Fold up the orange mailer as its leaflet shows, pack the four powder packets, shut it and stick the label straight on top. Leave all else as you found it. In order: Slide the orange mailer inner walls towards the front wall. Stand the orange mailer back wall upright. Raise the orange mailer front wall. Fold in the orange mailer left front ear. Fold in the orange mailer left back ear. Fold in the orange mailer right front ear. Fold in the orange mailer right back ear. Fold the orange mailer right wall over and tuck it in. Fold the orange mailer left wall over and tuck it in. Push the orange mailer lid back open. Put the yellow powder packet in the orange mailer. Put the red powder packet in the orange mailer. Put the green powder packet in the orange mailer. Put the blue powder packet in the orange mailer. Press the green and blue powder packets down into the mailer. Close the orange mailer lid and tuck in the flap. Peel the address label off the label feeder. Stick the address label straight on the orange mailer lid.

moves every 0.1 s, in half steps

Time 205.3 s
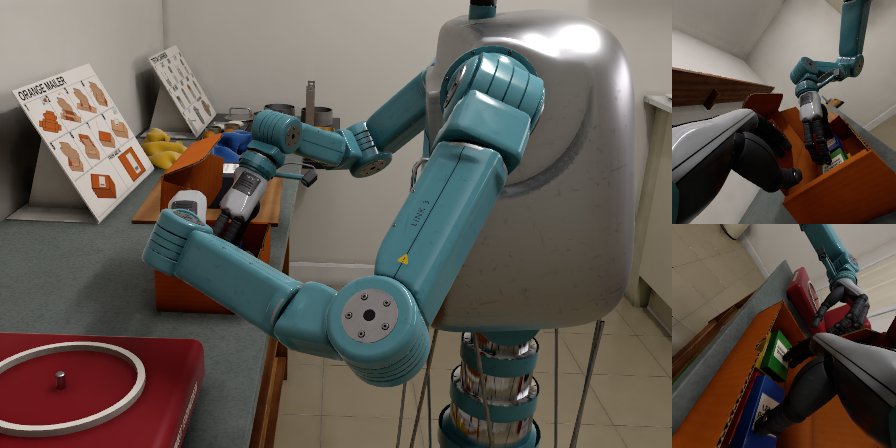C520 R457616537466594506475497403089t514494624i522600625m504598625e516589615 L450600505488574566514567427029t515476624i521431625m504432625e514589417

Ri503496502 L484500443498506500500m500496501
Rt509505501 L469498432496510498500m500497501e483478487
L459496439494512498500m500499501e466474499
Ri502496501 L471498464m500501500
Rt509505501i502495501 L489500487498504500500
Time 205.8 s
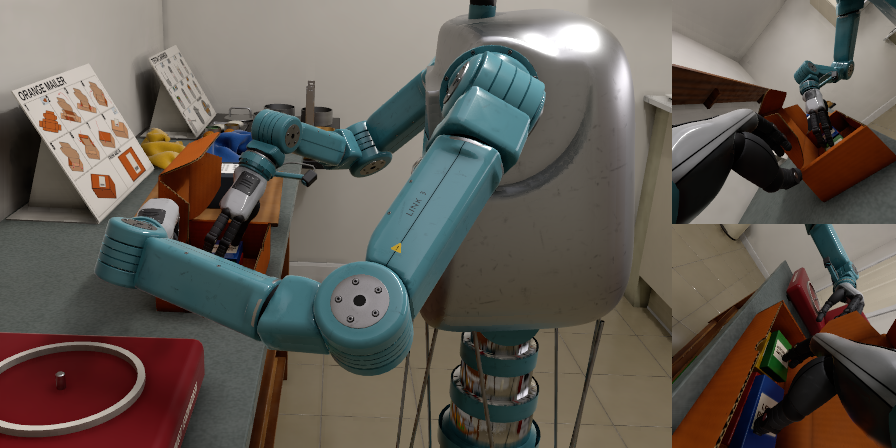C520 R457616538466594506475497403089t514495624i522599626m504598625e516589615 L444599492493576564509565424030t515475624i521431625m504429626e510584415

Lm500502499
hold
Ri502495500
hold
Rt509506501
Rt510506501i501494501 L496502502
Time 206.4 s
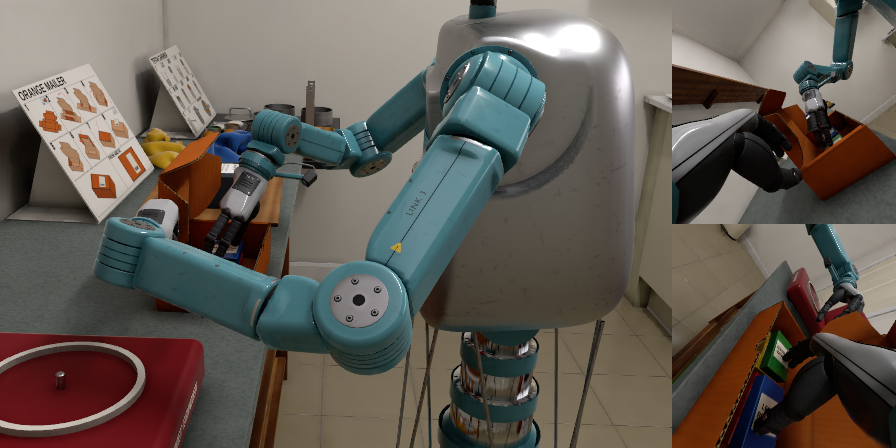C520 R457616537466594506475497403089t514494624i522599625m504598625e516589614 L443599491493576564508565424029t515475624i521431625m504431625e510584415

hold
Rt510507501
hold
R502522504
R506502504t503508501i500491501m500495500 L500490494498498500500t500506500i500494500m500494500
R516468503t501512501i500492501m500489500 L501472482496494498500t500512500i500488500m500489500
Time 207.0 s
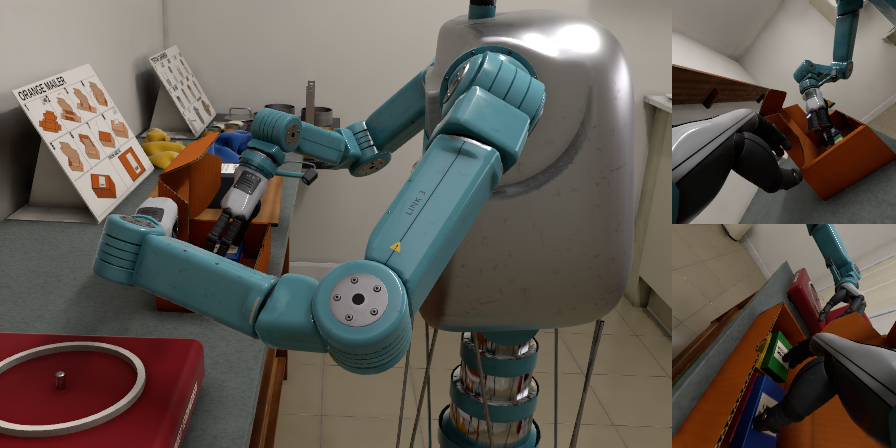C520 R458615538467594507476499403081t517499625i522594625m504596625e516589615 L443598491493577563509564423034t515478624i521428625m504428625e510584415

R521436510496498496500t499505500 L502458474494492498500t500516500i500484500m500484500
R524420528492498495500t498503500i500496500m500495500 L504452472494492498500t500514500i500487500m500487500
R524432556483498487500t499502500i500496500m500498500 L504452478494490498500
R523452585475498482500t499503500 L503452486496488498500
R520466603470496478500t500504500i500499500m500498500 L504450500500488498500
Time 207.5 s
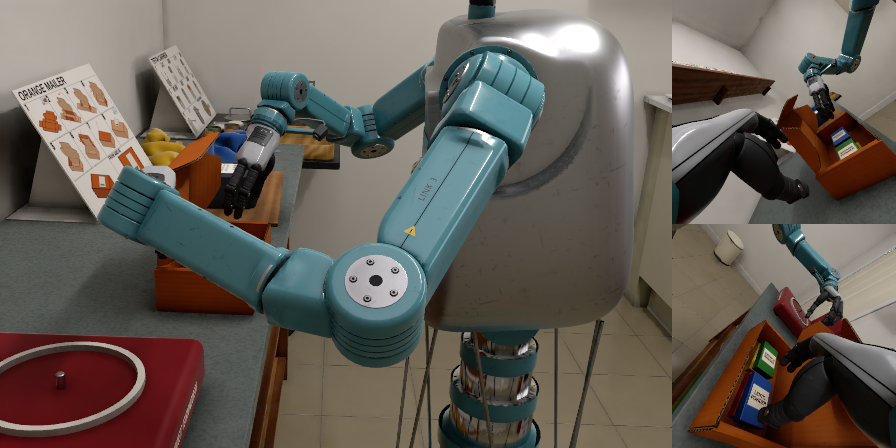C520 R464599551476597492477487404068t515505625i521588626m504588625e519583626 L444585485488580559517560422065t515494624i521413626m504413625e513577407

R520470609468496476500t500499500i500499500m500499500 L503452516504486496500
R514462603466498479500t500501500i500498500m500499500 L502456526506484496500e499480486
R505448592467498483500t500508500i499494500m500497500 L502458530506484496500
R489430571471496488500t500499500i499500500m500500499 L502458530506486498500
R471414544474494498500t500505500i500497500m500498500 L502458530508486497500
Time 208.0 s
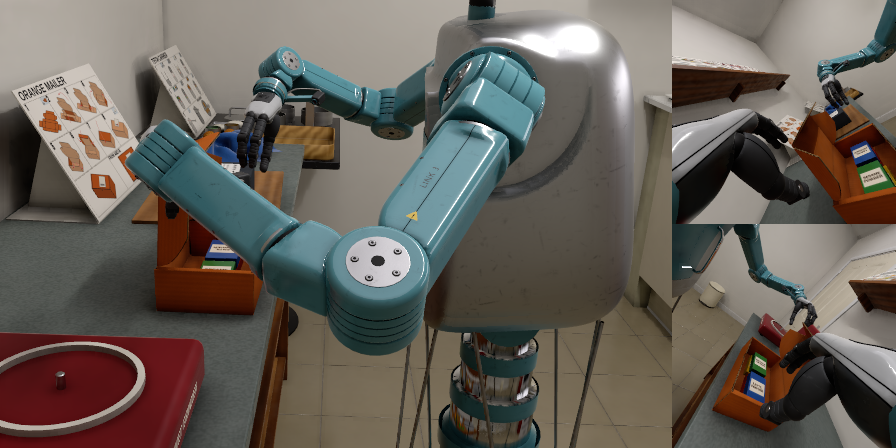C520 R466584573491593465477463410062t515509625i521585626m504586625e532576641 L444573492483578560530562428066t515494624i521413626m504413625e512571404

R458408523474498502500t500496500i500503500m500502500 L502468532506486498500
R449410516474502504500 L501484534504490498500
R440432507470514504500 L496498532502494498500
R429472493466530501500t500499499 L494510527500498498500
R434508481472532498500 L496520522498502500500
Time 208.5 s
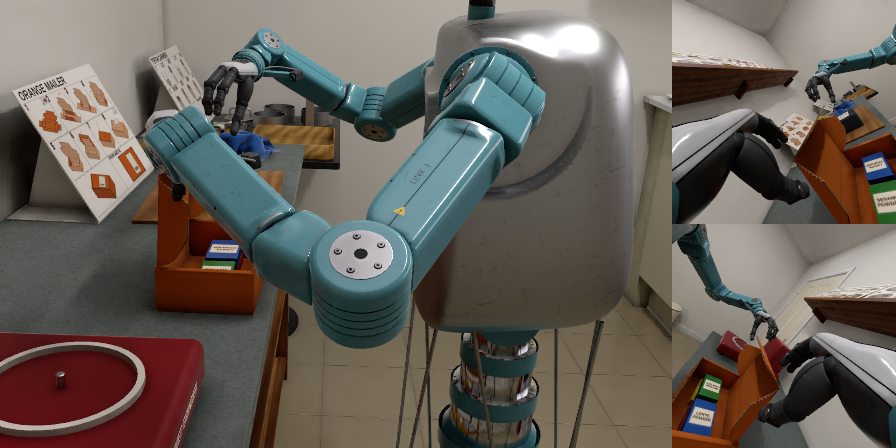C520 R450568573483580443467440427065t515507625i521587626m504587625e524575636 L444571500481577560536563431066t515494624i521413626m504413625e509571405

R451532468484522497500 L496522520496502500500
R469542460 L495522518
R481544459502502500500 L495522518496502500500
R490534469 L497516516
R497516484504500502500 L497508508
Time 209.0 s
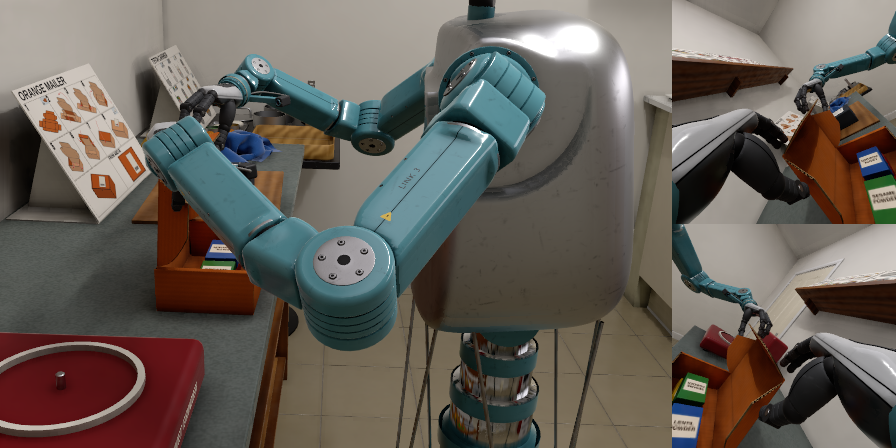C520 R443577564480579441463439430065t515507624i521587626m504587625e522581630 L443576505482579558534561428066t515494624i521413626m504413625e506573409

R500504496
hold
hold
R520508494502490506500 L518506505498510506500
R537512489505480512500 L537512511495520510500
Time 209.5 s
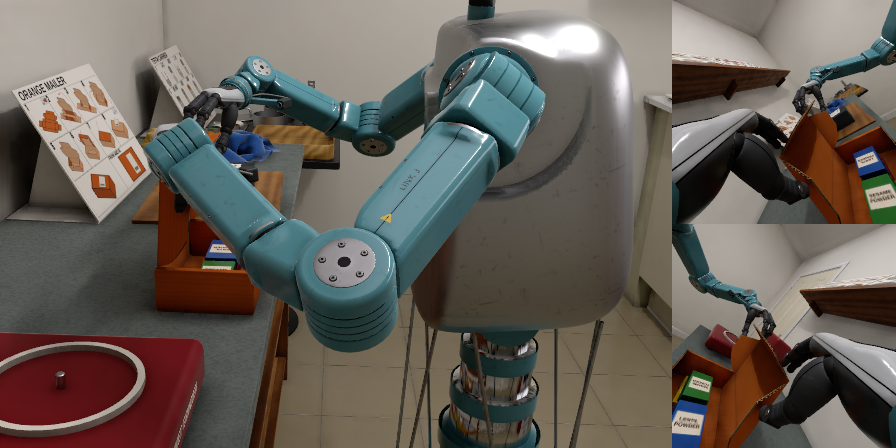C520 R445578564480579442466439429065t515507624i521587626m504587625e522582630 L444577505482579559531561427066t515494624i521413626m504413625e506574409

R535512483505482512500 L535514517495518510500
R525510480503486508500 L526510522499512508500
R516510477500490504500 L518510523500510506500
R514508475498492504500 L514508523500508504500
R512508475498494504500 L514508523500506504500t500499500
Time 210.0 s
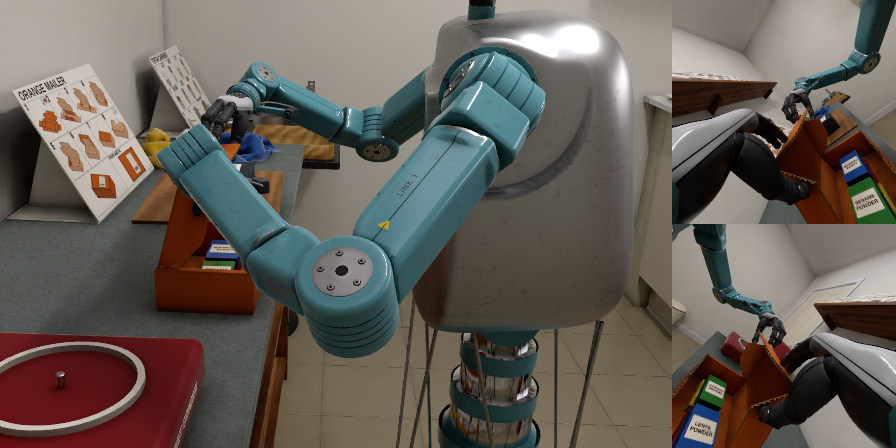C520 R452580558481578441480438424066t515506624i521588626m504587625e524584629 L451580511483579559517562423067t515495624i521413625m504413625e506577411

R514508477498494504500t500500501i501499500 L516508523500506506500
R523516482501488508500 L525516516501512508500
R533524489501480512500 L535524509501520510500
R540532495501476514500i500500499 L540530505501524512500t501498500
R540536497501474512500t500503500i500499500m500499500 L538536503499526514500
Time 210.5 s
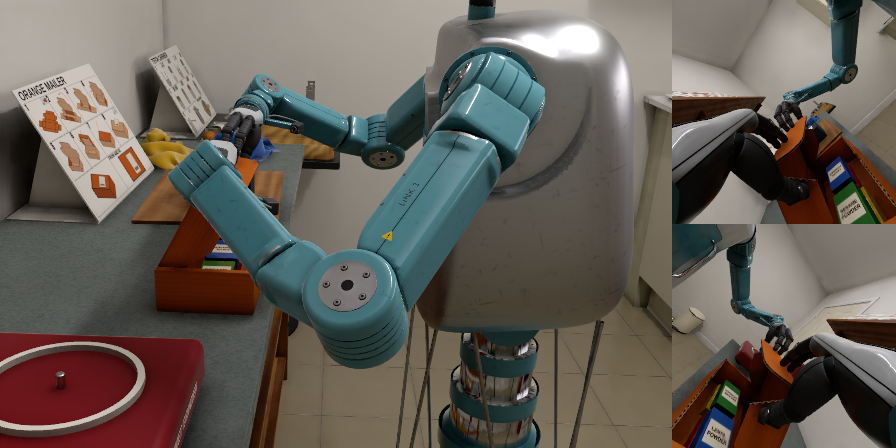C520 R460585555483577438498437422068t515504625i521587625m504588625e527588627 L459585514485577562500563422067t515495624i521413625m504412625e508581413

R538542499503474512500t501507500i500496500m500497500 L536542499497526512500e514514503
R534544499503472512500 L534544497497528512500e510512505
R530548500505472512500 L530546498497528510500
R526546500505472510500 L526544500497526508500t500497501
R516532501504482506500 L514528499496518506500
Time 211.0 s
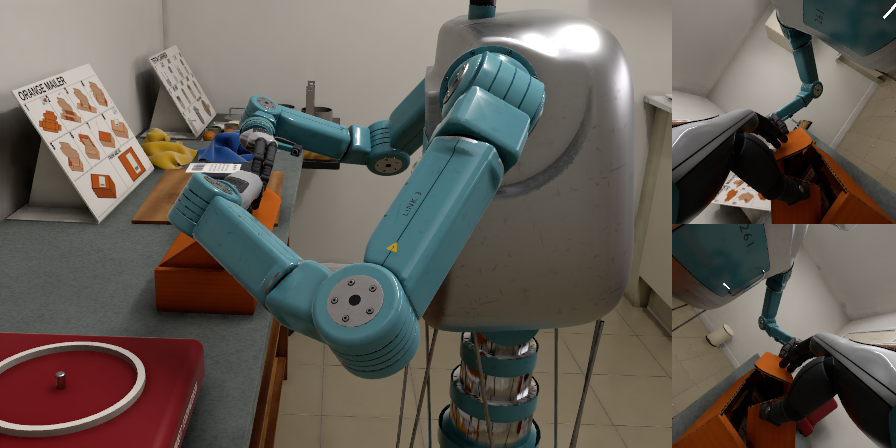C520 R468596555490576436523440424062t515508625i521583625m504587625e529591625 L468596514492577564475560424067t515495624i521413625m504412625e511585415

Rt500501500i500501500 L504512500
Rt499500500i500502500m500498500
Rt500499500m500499500 Li500502500m500501500
Rt500499500i500502500 Lt500494500i500504500m500503500
Rt500499500i500502500
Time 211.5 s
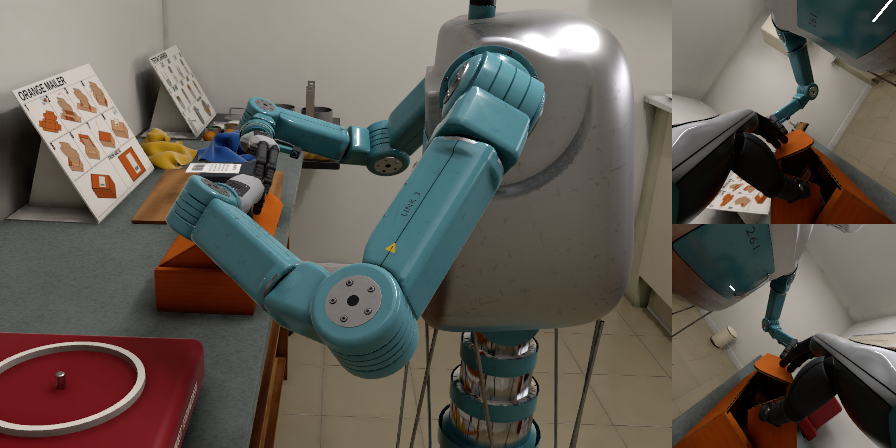C520 R469597555490577437524440423064t515507625i522585625m504587625e529591625 L468596513493577563473560424064t515493625i521415625m504412625e511585416

Rt500499500
Rt500499500 Li500502500m500503500
Rt500499500 Lt500495500i500502500m500504500
Rt500501500 Lt500497500i500501500
Rt500502500i499499500 Lm500503500
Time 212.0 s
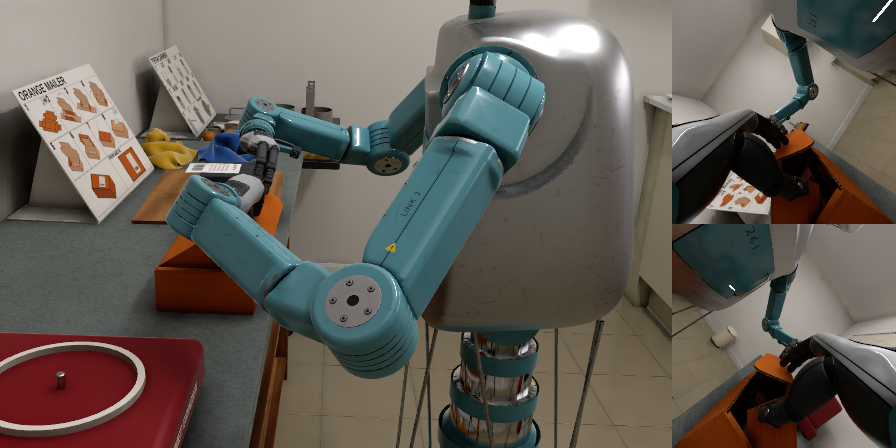C520 R469597555490577437524440423066t515506625i522586625m504588625e528591625 L468596513493577563473560424061t516491625i521418625m504413625e511585416

Rt500503500m500498500 Lt500499500i500499500
R502486506504508496500t500503500i500498500 L504496494t499500500i500498500
R512460519511520489500i500499500 L511490481m500502500
R514442519519530482500i500499500m500498500 L513488467498498498500t500501500
R508440505523538480500t500498500i500502500m500501500 L513492457i500499500
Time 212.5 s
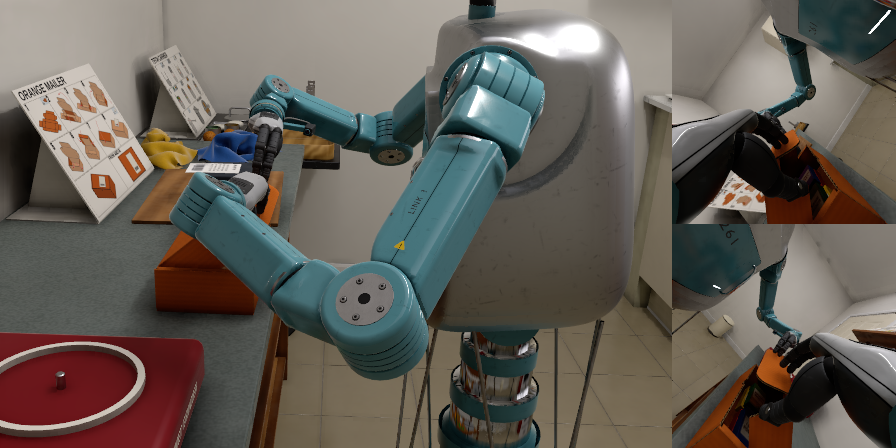C520 R470588558488584447506447415062t515508625i521585625m504586625e531587631 L470594509492578563474559424061t515491625i521416625m504414625e513583412

R501446492524542478500 L508500449500496496500t500502500i500497500m500499500
R499450484524544478500m500502500 L504508444499496492500
R494460470524544478500i500501500 L496514446499494490500m500499500
R486476451522544476500 L484522453499492490500i500499500
R481488435522544476500 L473530464497490488500
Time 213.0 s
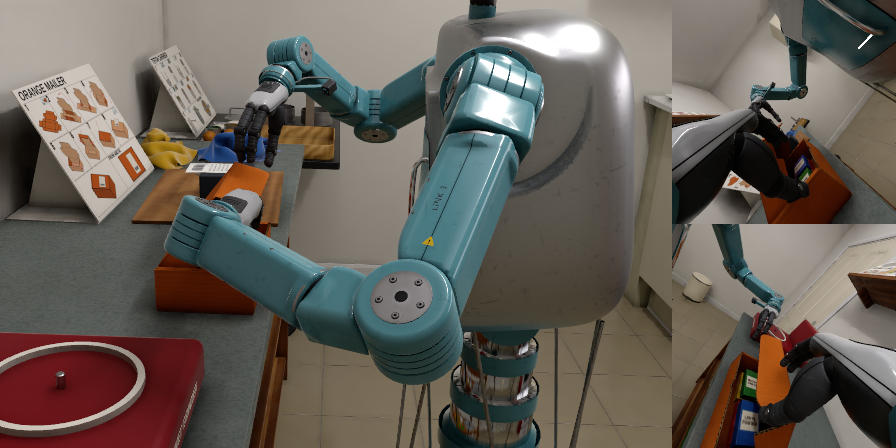C520 R469579553489595470466468411066t515506625i521587625m504587625e523576634 L470597496494578562481560423065t515493625i521413626m504411625e520580405

R478494427522544478500 L464534477497488486500
R476496428524544478500 L459538487499488484500
R476496428524544478500 L457540489499488484500e483510515
R476498428524546478500 L461538493497488486500
R476500426524546478500 L468536498497490490500
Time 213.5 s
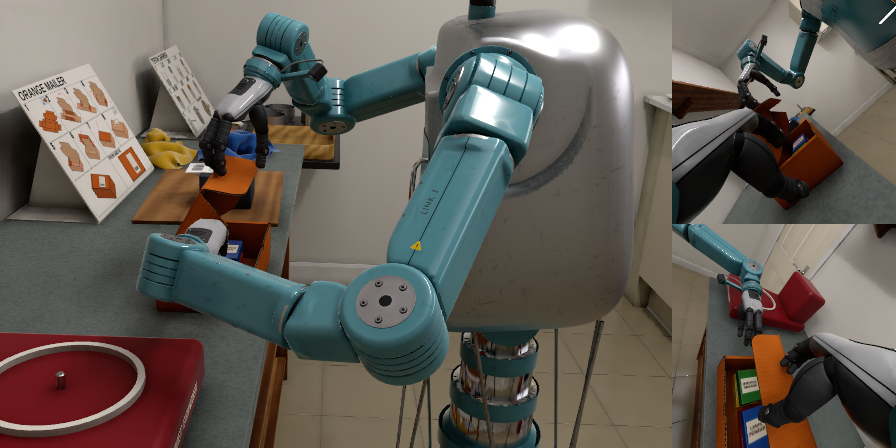C520 R463577533504600496426500432063t515506625i521587625m504582624e499568613 L459608492499580560499560420065t515493625i521413626m504412625e518582408

R476504426524544476500m500505502e435444393 L481532508500494494500
R474506426526542476500m500508502e446428398 L491528517
R480510443521534480500i501505500m500506502e464438423 L497520516
R490508471509518489500i501507500m500501500e485468461 L499510508
Ri500502500m500499500
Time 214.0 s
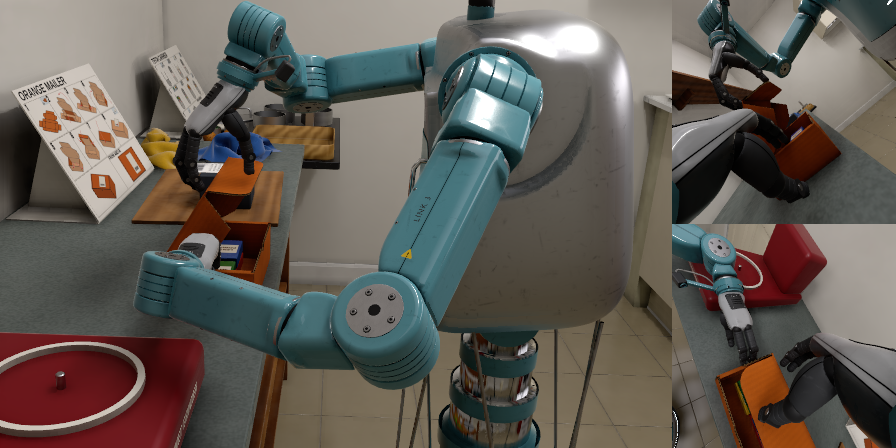C520 R459578520519598509412521457067t515506625i521588625m504589626e487554592 L457613495499580561502561420065t515493625i521413626m504412625e516586412

Rm500498499
hold
R498504500496500506500i500499500 L498506500
R500508500493500517500e504496528 L500514504
R502510502490500521500e507496538 L500520506
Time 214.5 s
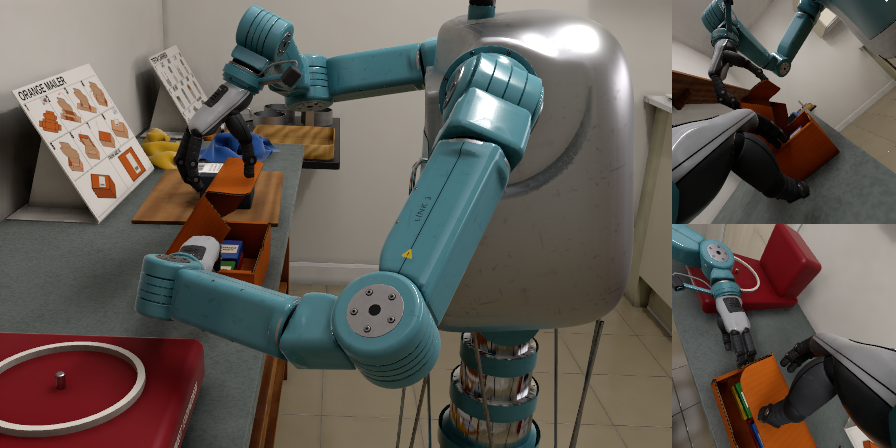C520 R459579520511599506411513456066t515506625i521587625m504587625e488554594 L457615495499580560502560420065t515493625i521413626m504412625e516586412

R502510500488500523500e509510535 L500522504
R508520499486500525500 L500520500
R516530501486500527500 Lm499503501
R514536503488500525500e524552528 Lm499505501
R500538502489498519500t500501500 Lm499506501
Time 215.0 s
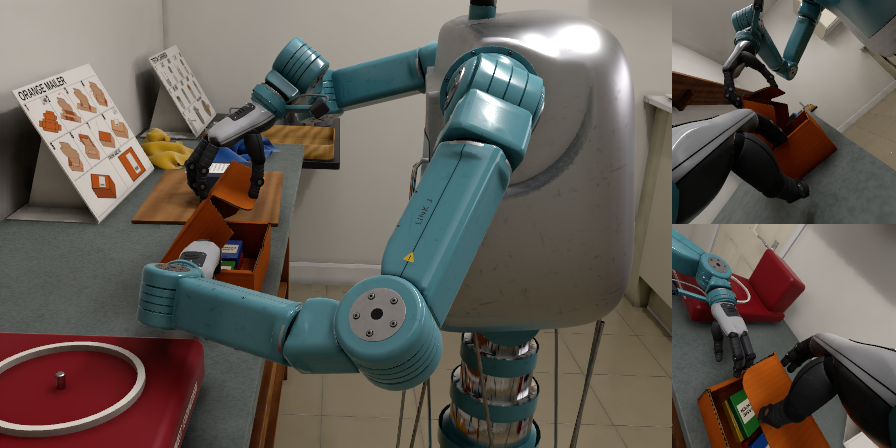C520 R461585519489599494411488456067t515505625i521587625m504588625e492561603 L457616495499578562501562422068t515493625i521411625m504408625e517587413

R484538501 Li500503500m499507501
R472536500502500496500 Lm500508501
R474526500505502492500 Lm500509501
R484512501 Li501503500
Lm499510500
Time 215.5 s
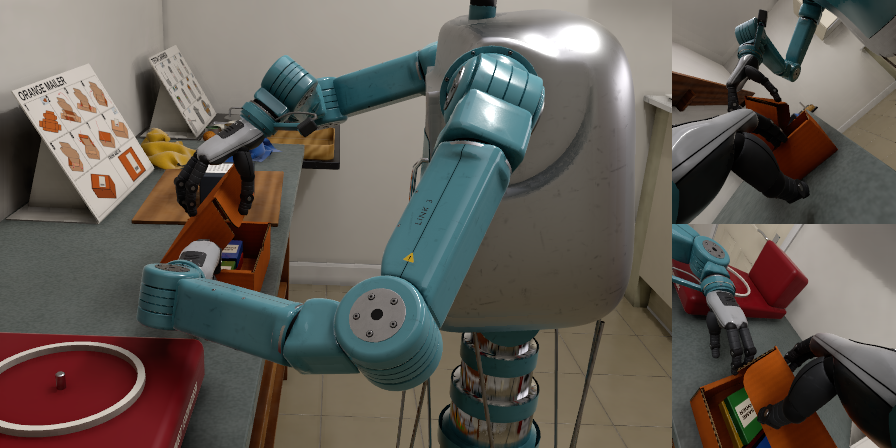C520 R457591520491599495411489456068t516505624i521587625m504588625e493565603 L457616495498578562501562422068t515493625i521412625m504409625e517587414

R496502502500500500500t499503500
Li500503500m499511500
R498502500
Rt498503500 Lm500512500
R494508500502500496500
R488518501505498490500 Lm500513500
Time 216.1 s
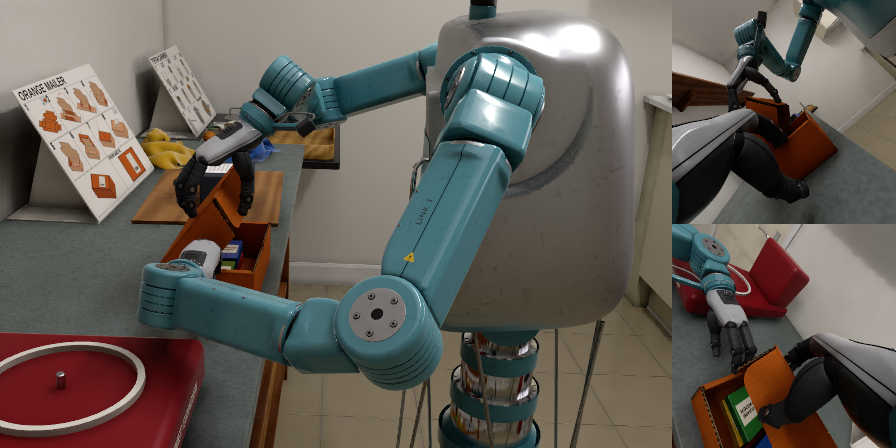C520 R456592520493600496410492456066t516506624i521587625m504588625e493565603 L457616496498578562501562422067t515493625i521413625m504410625e517587414

R490524503502496494500t498503500
R502526504495496510500 Lm500513500
R514528505490498521500 Li500502501m500514500
R518530505488498525500 Li500501501
R518530503486498525500
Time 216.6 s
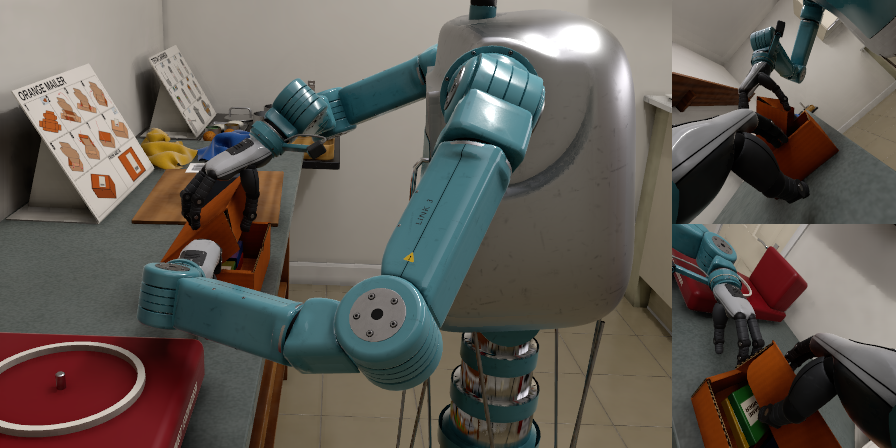C520 R458598520481598490413479455067t515506624i521588625m504588625e497571607 L457615496498578563501563422066t515493625i521414626m504411626e517587414

R518530503486496525500 Lm500514499
R518530503489496519500
R518530501 Lm500515499
R514526497503500492500i500497500 Li500500499
R512522497514504475500i501495500e478486478
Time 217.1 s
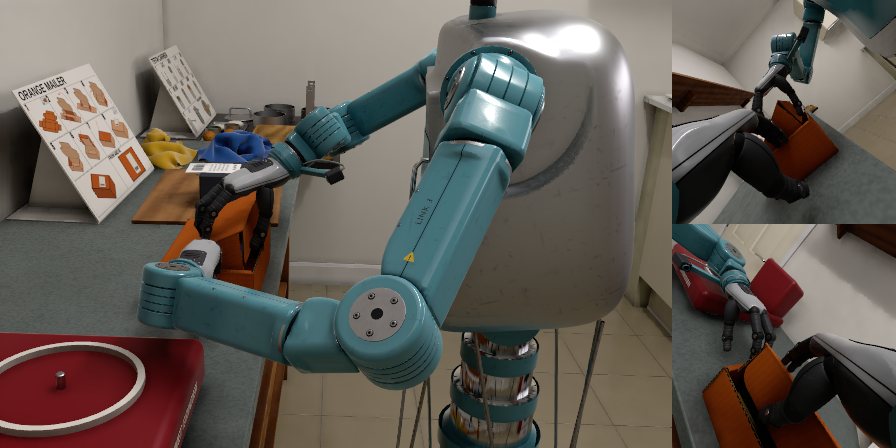C520 R462604520475596486415471455069t515506624i521590625m504588625e504579611 L457615496498578563501563422066t515493625i521414626m504411626e517587414

R510520495519504464500t498503500i501494501e467474464
R510520495521502460500i501494501 Li500499500m500515499
R506520496521500458500m500498501 Lm500516498
R502520496523500456500t499505500i501493501m500496501
R500514496517500465500
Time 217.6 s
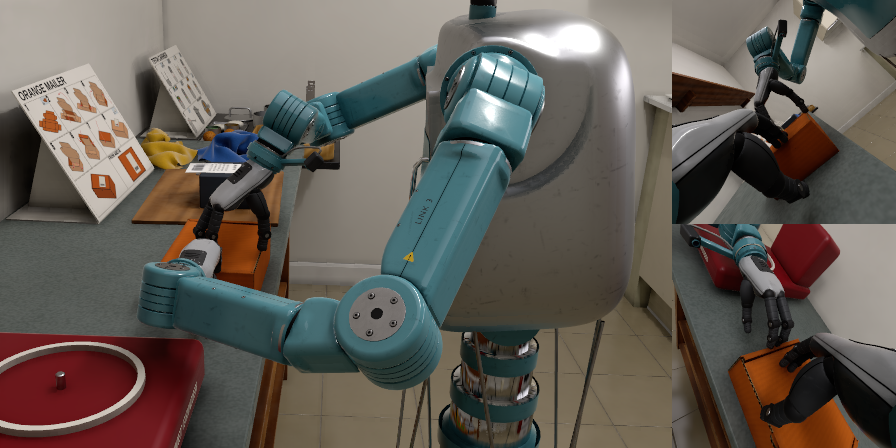C520 R465608520509600504411510456063t514509624i522585626m504588625e496572601 L457615496498578563501563422066t515493625i521413625m504412625e517587414

Rt501499500i500499500
Ri499501499 L500518500
R504512502502498496500t501497500i499502499
Lm500516499
Ri500502500m501497501
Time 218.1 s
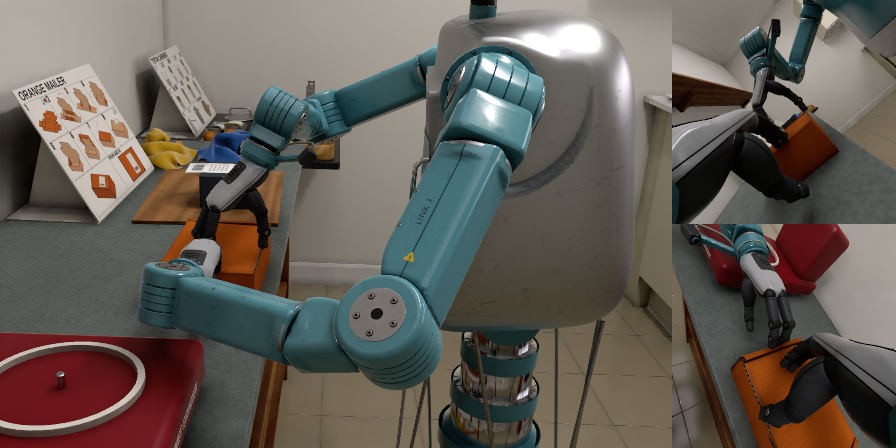C520 R465608520512599506412513455065t515507624i521586625m503588625e495571599 L457615496498578563501563422066t515493625i521413625m504412625e517587414

R498502500500500500500 L498502500500500500500
hold
Lm500511499
Lm500491501
R502502500 Lm500487501
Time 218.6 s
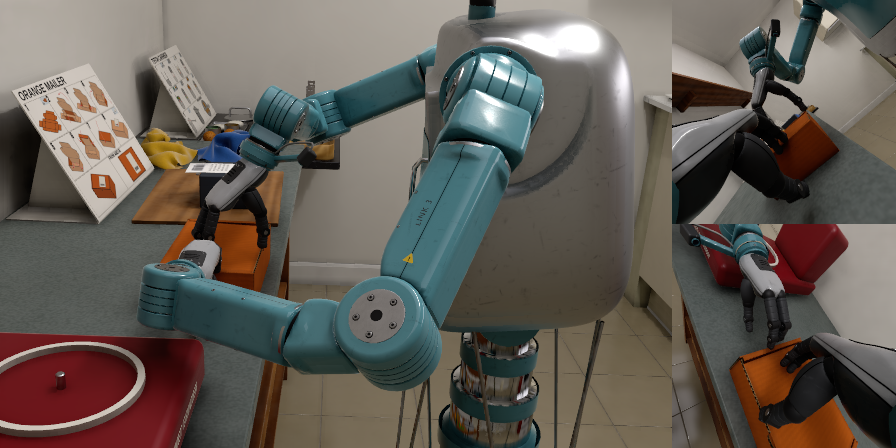C520 R464608520512599506412513455065t515506624i521587625m504586626e495571599 L457616496498578563501563422061t515493625i521413625m504422625e517588414

R500500502t500498500i500502500m501501500 L500498500i500503500m500502500
R501480510t500493500i500507500m501508500 L500490498t500495499i500508500m500512500
R500458524500502500500t500487500i500513500m500516499 L500480496t500490499i500512500m500512500
R497448542498512502500t501484499i500513500m499519499 L500472496t500490499i500512500m500506500
R492454557496524502500t501488498i500509499 L500472496t500488500i500512500m500505500
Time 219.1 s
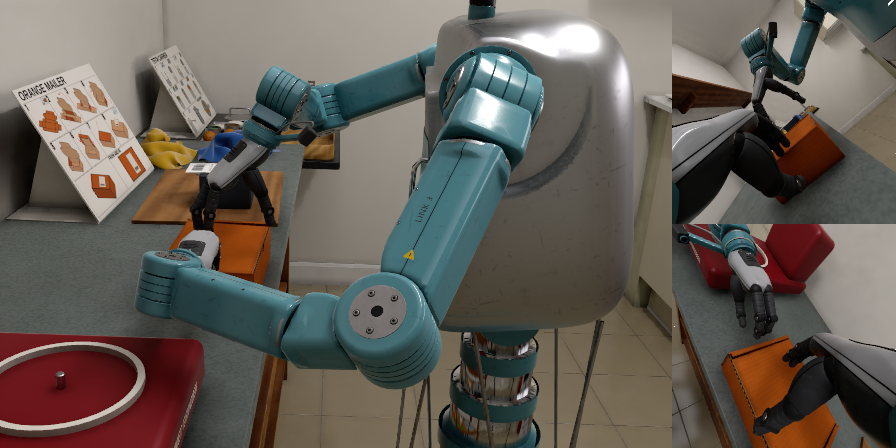C520 R464599526511599504409512460095t515492624i521602625m504603625e495568603 L457611495498578563501563422041t515484624i521426625m504430625e516586412

R487468567494538504500i500506499 L500474496t500489500i500507500
R485486571492548507500 L500474494t500490500i500505500
R484496573493554509500 L500472494t500499500
R484496573493556509500t500499500 L500472494t501491498i500509498m500504499
R484496573493554509500e521504536 L500474494t500498500i500502500m500500501
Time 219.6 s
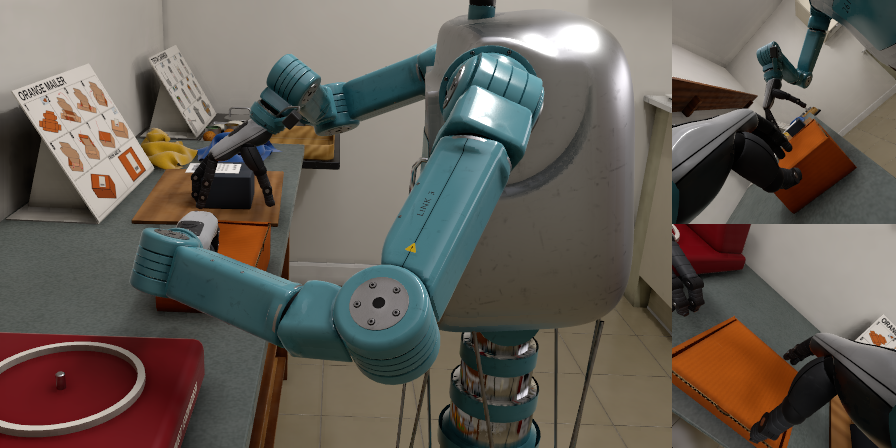C520 R460596543505600494400505500096t516488623i521604625m504607625e500569614 L457604494498578563501563422026t515475624i521433625m504434625e516583410

R484496573493554509500e521502534 L499472492t500493499i500504499m500502499
R484496573493554509500e522504528 L499470490t499503501i500497501m500498500
R484496573493554509500e522506524 L499470486t500501501
R485498571492554507500e520508521 L501470482
R485496571492554507500e516506519 L500472478
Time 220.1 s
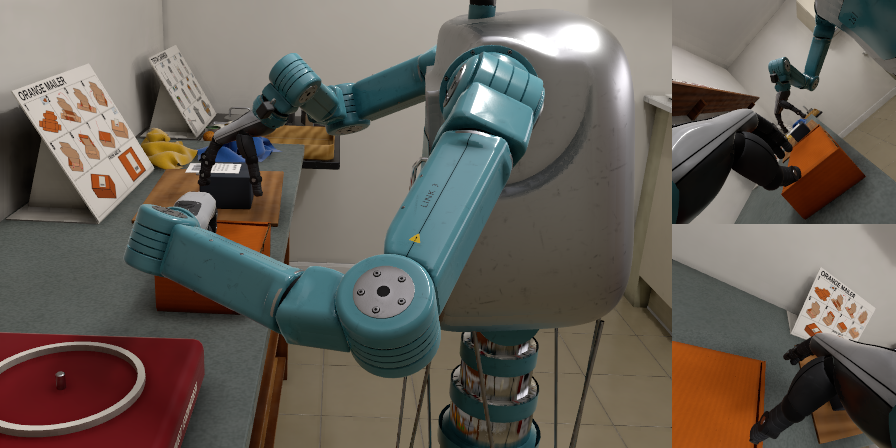C520 R455595564491599486414500552096t515488623i521604625m504607625e506571622 L457596490498578563501563422024t515472624i521434625m504434625e516579407

R485496571493554509500e514500519 L500472476
R484496573493556509500e510486523 L498472476
R483496571493556509500e506474526 L498472478
R483496571493554509500e504464526 L498472476
R483496571493554509500e502456528 L500472476
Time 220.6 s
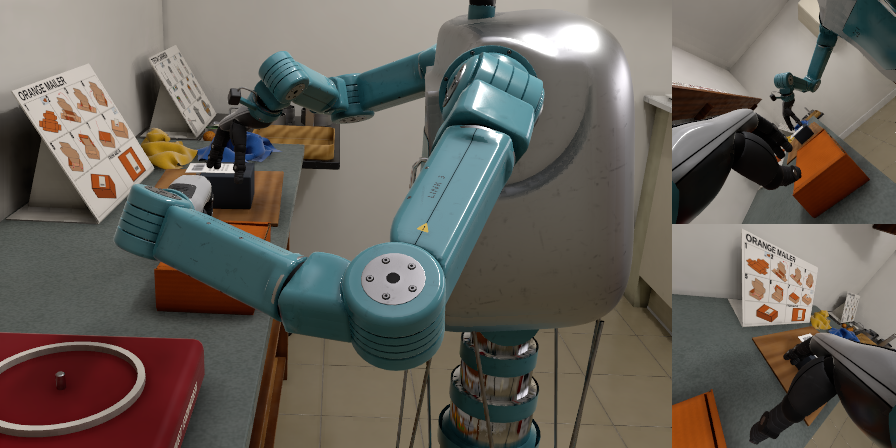C520 R450593584477596487451500587096t515488623i521604625m504607625e508566628 L457588483498578563501563422024t515472625i521434625m504434625e517575403

R485496571492554507500e500452526 L500472476
R485496571492554507500e500456522 L500470478
R485496567493552509500e501462516 L500472478
R489498545494534506500e501476508 L501482486
R495498516498514502500
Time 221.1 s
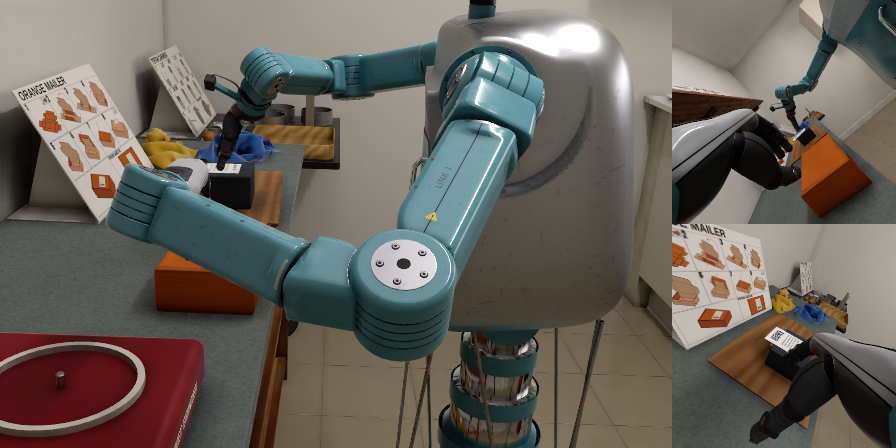C520 R446592599467594493489504599096t515488623i521604625m504607625e509556634 L457582479498578563501563422024t515472625i521434625m504434625e518571401

hold
hold
hold
L500500500
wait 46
Ri500503499
Rt500495499i500508497m500503499
